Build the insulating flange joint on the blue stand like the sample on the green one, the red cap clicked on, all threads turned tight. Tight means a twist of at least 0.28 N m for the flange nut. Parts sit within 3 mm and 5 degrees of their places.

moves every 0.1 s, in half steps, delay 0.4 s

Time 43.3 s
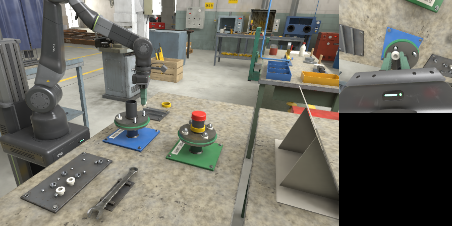C523 R473590484500600500498500400022e396479489

hold
R498498500
hold
hold
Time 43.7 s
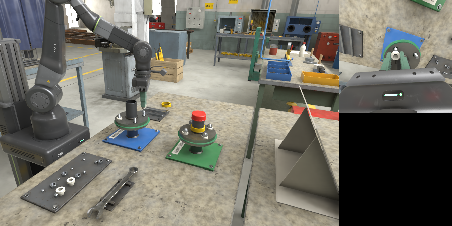C523 R473592484500600500498500400022e397480489

hold
R498500498
hold
R498498498
R498498498
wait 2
R500512500
R500526500
R498532498
R498530498
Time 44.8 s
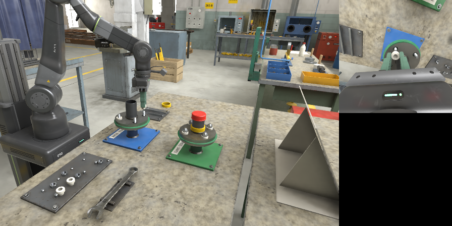C523 R472592484500600500498500400022e397480489

R498530498
R498528500
R498522500
R498512500500496500500
